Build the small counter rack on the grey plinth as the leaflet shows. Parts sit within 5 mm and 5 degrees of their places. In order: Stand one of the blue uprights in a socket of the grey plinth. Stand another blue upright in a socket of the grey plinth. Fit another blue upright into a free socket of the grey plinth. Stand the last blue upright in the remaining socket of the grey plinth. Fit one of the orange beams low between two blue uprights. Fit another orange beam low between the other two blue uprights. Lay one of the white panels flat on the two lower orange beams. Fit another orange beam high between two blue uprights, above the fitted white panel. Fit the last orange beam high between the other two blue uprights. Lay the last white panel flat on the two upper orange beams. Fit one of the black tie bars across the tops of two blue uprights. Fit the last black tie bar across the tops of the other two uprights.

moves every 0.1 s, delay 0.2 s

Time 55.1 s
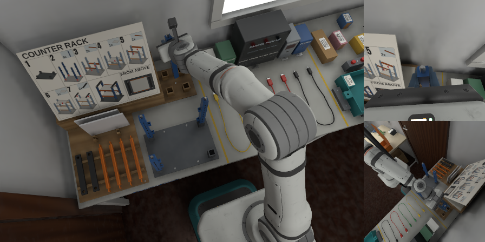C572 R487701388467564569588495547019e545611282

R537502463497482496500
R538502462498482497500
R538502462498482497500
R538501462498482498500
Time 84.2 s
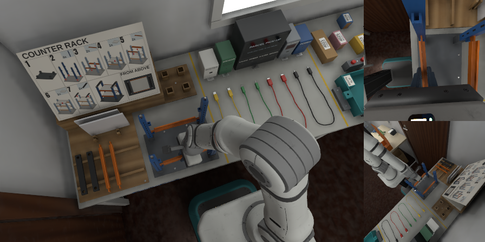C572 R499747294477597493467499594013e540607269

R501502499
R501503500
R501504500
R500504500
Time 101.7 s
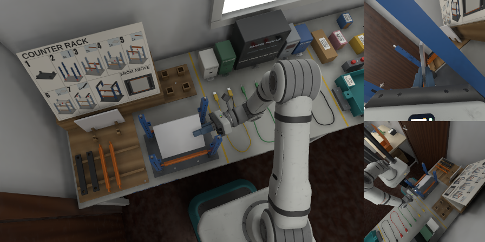C572 R509736314407508464480571567005e566640318

R501500500482500496500
R500501500482500496500
R500506500483500495500
R500510500483500495500
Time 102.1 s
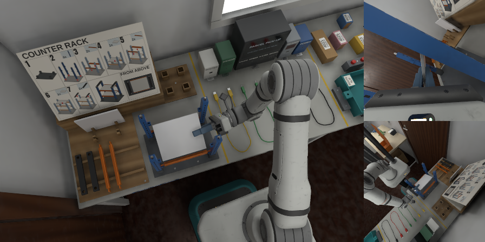C572 R509736314408505462486588546005e565642320

R500513501483500495500
R500513502485500495500
R500511501489500497500
R500507500493500498500
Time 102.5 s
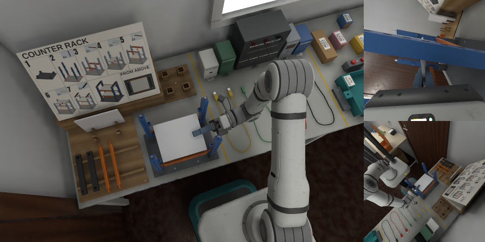C572 R509740314408503461494597522005e565647323

R500503500496500499500
hold
hold
hold
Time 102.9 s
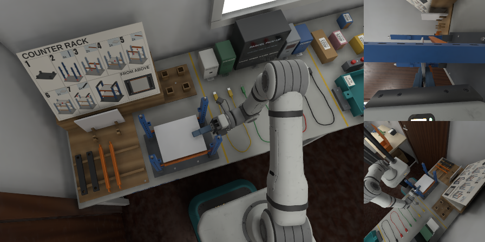C572 R509743315408502461498599510005e565651325

R500501500
R500503500
R500505500
R500505499
R500505499499500500500
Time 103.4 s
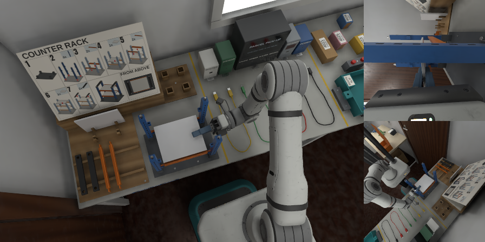C572 R509744315408502461497599510005e565652325

R501503498498500500500
R501502497
R501502497498500500500
R501502498496500499500
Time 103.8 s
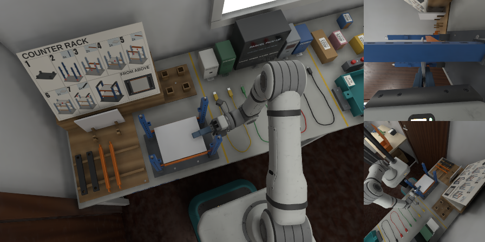C572 R509746314408501461498600508005e565654326

R500503499495500499500
R500503500496500499500
R500503501497500499500
R500502502
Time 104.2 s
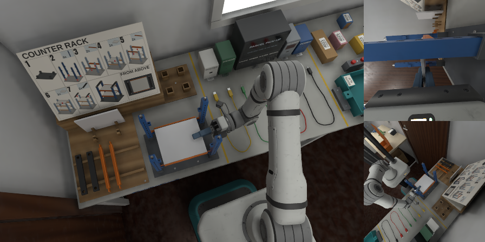C572 R509748313408500461499600503005e565655327

R500501501499500500500
hold
hold
R500500500500500500521
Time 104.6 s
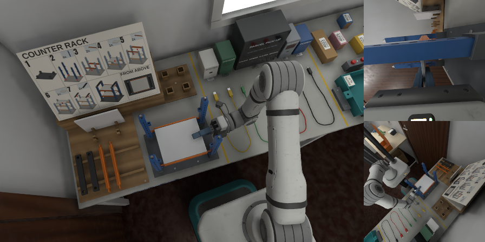C572 R509749314408501461500600501005e565656327

hold
hold
hold
hold
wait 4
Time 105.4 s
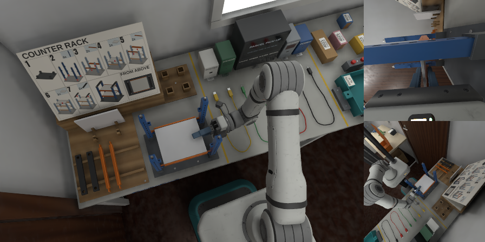C572 R509749314408501461500600501020e565657327

hold
R504500502
R509499504
R517498507
R522496509501500499500
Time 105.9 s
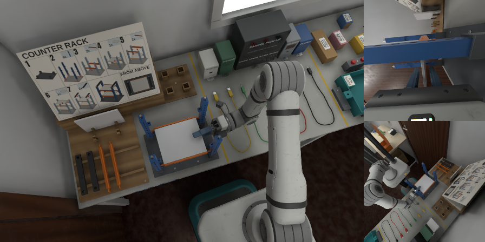C572 R510749315408500461500600501026e565657327

R520491510503502496500
R515484510505503493500
R506477507508505490500
R499472506510506488500
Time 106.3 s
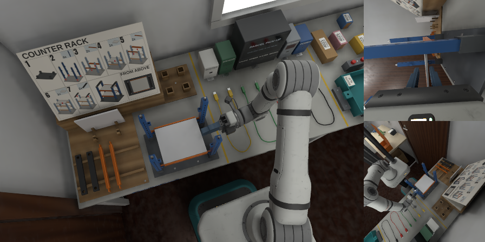C572 R518746319407505462504600503026e573653326

R496469504511507487500
R494469504512507487500
R490471503512506487500
R485474500512504487508
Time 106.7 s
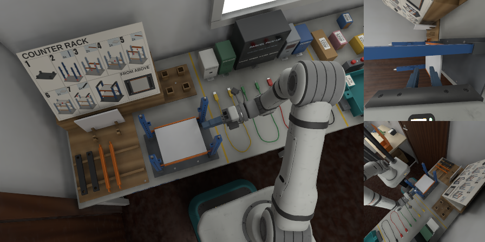C572 R518734321407526474522596517026e573633313

R476479496512503487500
R467484492513501487500
R460488488513499487500
R455489486512498487500
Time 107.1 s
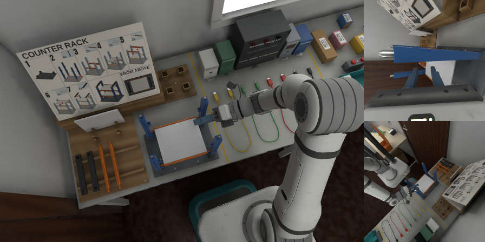C572 R510724320413547486541585532034e567614293

R453489486513498489500
R453489486513499490500
R453489485512500491500
R452488486512500493500
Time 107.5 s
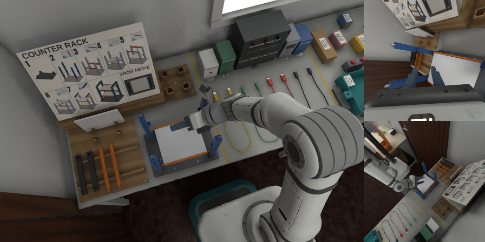C572 R491719315423564495554569548034e556604274

R452487486512500494500
R452487487511501495500
R453489486510503496500
R455494487508505495500
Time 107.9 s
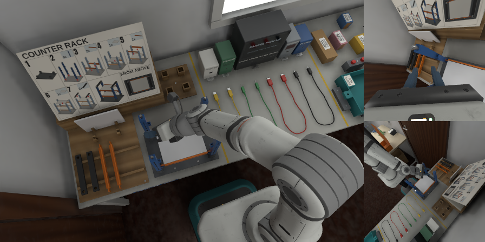C572 R470714308431572507561553559034e550601260

R459506489506506493500
R463518492505507492500
R469532495504509490500
R474541496503510488500
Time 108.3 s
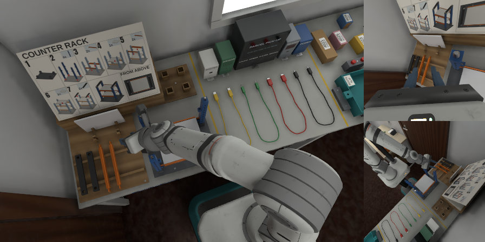C572 R452714303438576520570541559034e542601255

R476545496503511487500
R477546496504512487500
R477546496505512487500
R478545496505512488500
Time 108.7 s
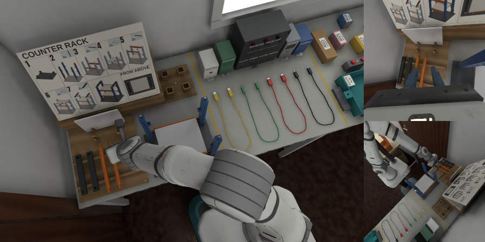C572 R440732300457584532584524549034e523610258

R480541496505511490500
R483535496505509492500
R488525497504507494500
R493515498502505497500
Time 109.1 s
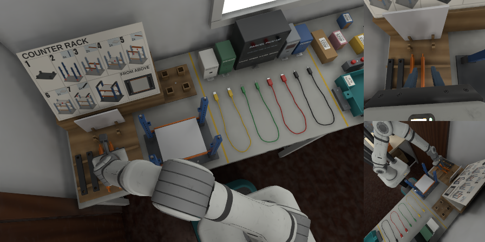C572 R431750299478587544594506534034e502626257

R497506499501502499500
hold
hold
hold
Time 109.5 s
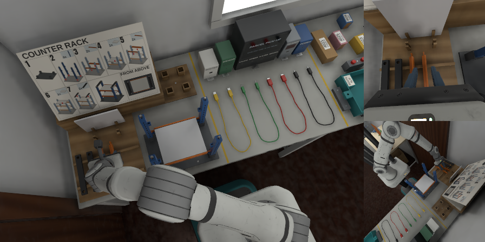C572 R428756298485586548596501529034e494634256

hold
R500505500
R500512500
R500521500
R500527501
R500524501
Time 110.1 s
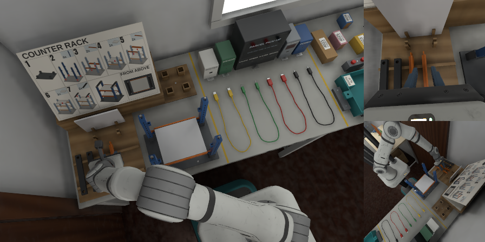C572 R428758298485586548596501529034e493635256

R500516500
R501507499
hold
R500500500
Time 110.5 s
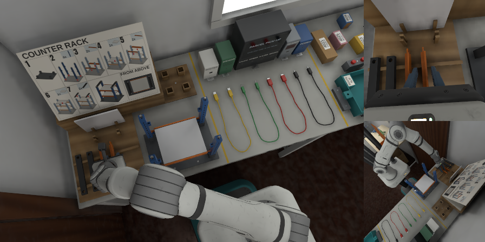C572 R428768298485586548596501529034e489642257

R500500500500500500466
hold
R500499500
hold
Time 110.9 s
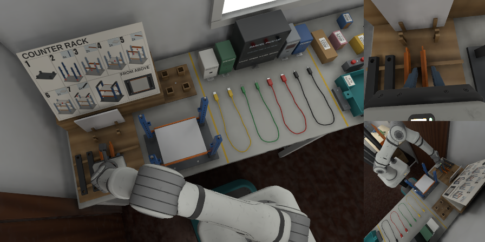C572 R428769298485586548596501529032e489642257

hold
hold
hold
hold
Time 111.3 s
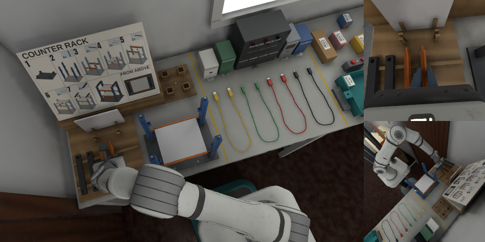C572 R428768298485586548596501529013e489642257

R500496500
R500490500
R500481500500499501500
R501474501500498501500
R502467503500496501500
R503463505500492501500
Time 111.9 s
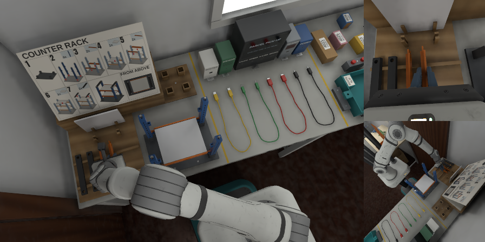C572 R428764298484586548596501529013e491639257

R504461508501488502500
R505462510502485504500
R506462511502483504500
R507462511502483504500
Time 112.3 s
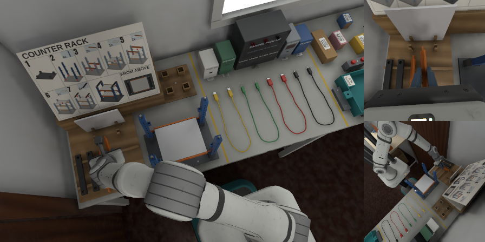C572 R429749300477586546592503540013e500628257

R508462511503483504500
R509462510503483505500
R511462509504483504500
R513462509504483504500
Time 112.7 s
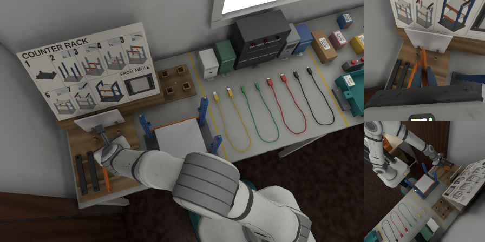C572 R432733305460582541578507562013e513616258

R515462508505483504500
R516462508506483503500
R516462507507483503500
R516463507506483503500
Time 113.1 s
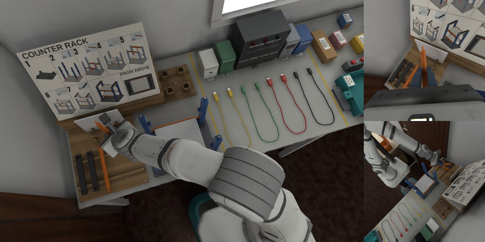C572 R438717309446577534559506580013e528607258

R517465508507484502500
R519467509508484501500
R521473512508485500500
R525482517507485498500
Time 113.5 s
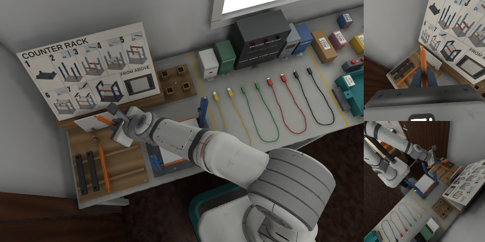C572 R445701312435571527538499593013e542601255

R530494524506485495500
R535503528505485493500
R538508530504486493500
R539510531503486492500
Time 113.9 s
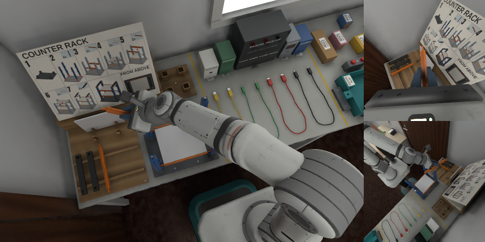C572 R456693319432570519515488598013e550599255

R538511530502485491500
R537513527502485491500
R532515519501484492500
R526518508499485492500
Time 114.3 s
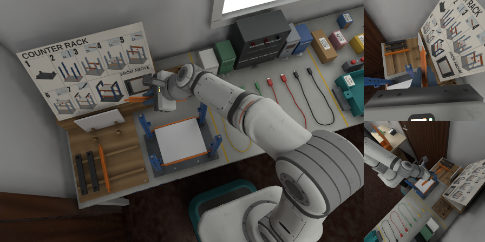C572 R472697332437577508492483598013e552601263

R517523495496487492500
R510528485494489493500
R505530479493492494500
R503528478493495496500
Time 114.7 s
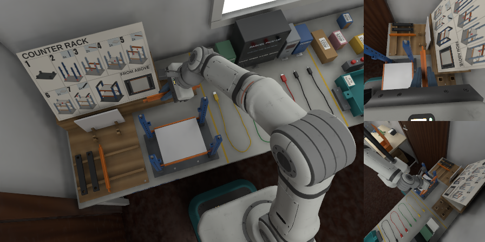C572 R483705337446584494469486594013e551604272

R502521483494497497500
R502513489496499498500
R501506495
hold
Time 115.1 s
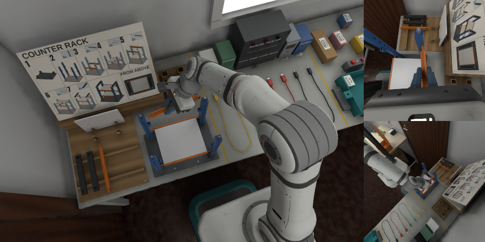C572 R485717329453586482460498591013e547608277

hold
hold
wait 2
R498499499
R496500497500501500500
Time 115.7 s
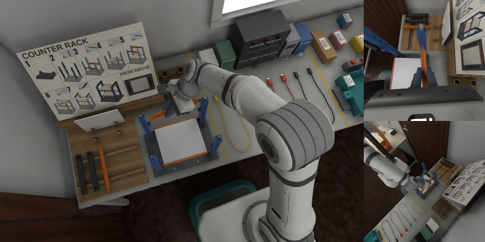C572 R485718327454586480460499591013e547608278

R496500496500503500500
R498500496500504500500
R500500497500505500500
R501501497500506500500
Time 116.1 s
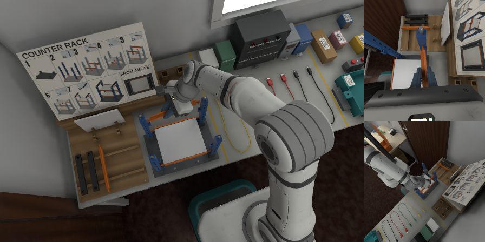C572 R483718326453586482462499593013e547608277

R501501497500505500500
R501501498500504500500
R501501499
R501502500
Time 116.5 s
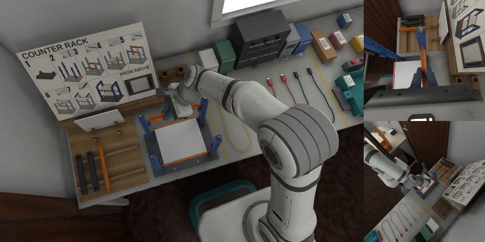C572 R484719325452586485469499595013e547607275

R501503500
R500504500
R500505500
R500506500
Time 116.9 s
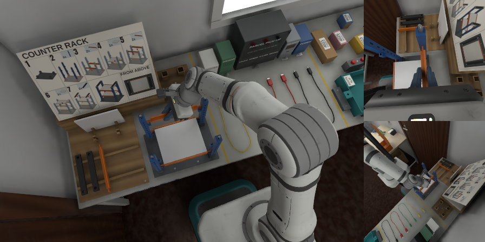C572 R484720325452586486470499596013e547607275

R500506500
R501505500
R501505500
R500504500
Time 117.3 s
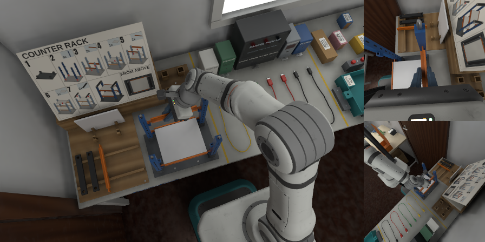C572 R484723325452586486470499596013e547607276

hold
hold
hold
R500500500500500500521
hold
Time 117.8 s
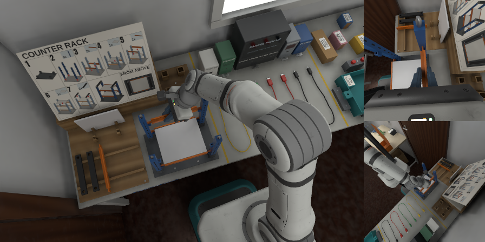C572 R484724325452586486470499596013e546608277

hold
hold
hold
hold
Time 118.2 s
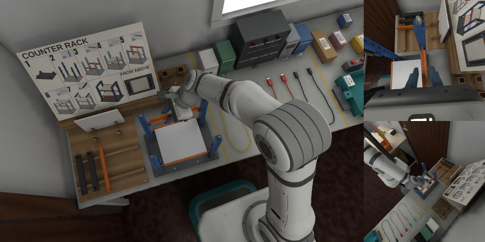C572 R484724325452586486470499596034e546608277

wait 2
R500496500
R500490499
R500482498
R499477496500498500500
R496477489501495500500
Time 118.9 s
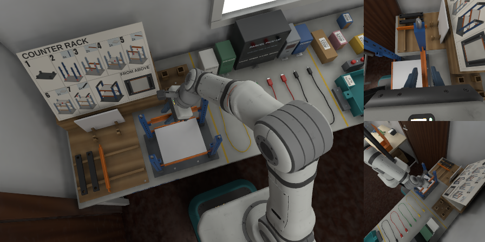C572 R484722325452586486471499596034e547607276

R493480481502492499500
R490488470502488498500
R487495464502484498500
R483500464503482499500
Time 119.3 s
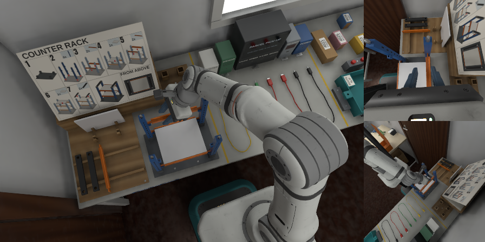C572 R482713320453587484464498593034e549604269

R478503467503482499500
R473505472503482498500
R468507477503482498500
R465508480503482499500
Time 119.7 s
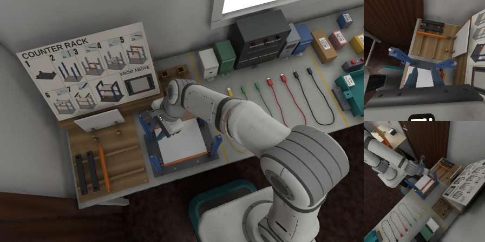C572 R475712305460589477442495582034e546603264

R464509481503482499500
R466513484503482498500
R470520487503482498500
R475527490503482499500
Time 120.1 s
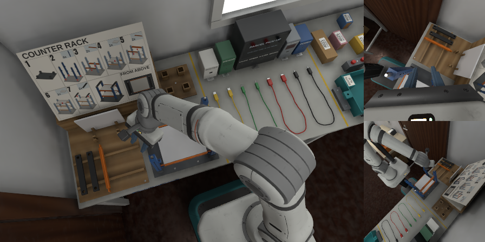C572 R461716296470591472422494563034e535607265

R479532493503482499500
R482536495503482499500
R483539496503482499500
R484539496503482499500
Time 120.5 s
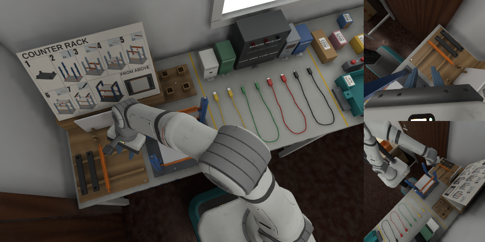C572 R450726291480593470408494539034e522615269

R484538496503482498500
R480535496503482498500
R476531496503483499500
R471524495504482499500
